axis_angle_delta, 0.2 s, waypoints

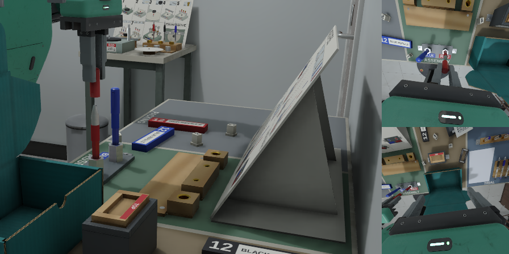R 442 -409 1140, 0 0 -100, 0 -100 0, 110. L 395 -151 1008, 0 0 -100, -13 -99 0, 18. Camera 737 -879 1156, -22 93 -28, 97 25 4

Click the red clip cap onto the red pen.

right position: 0.0 0.0 0.0; rotation: -0.66 -0.74 0.10 0.1
left position: -0.1 -0.1 -1.4; rotation: -0.22 -0.04 -0.98 0.1; gripper: 0.0
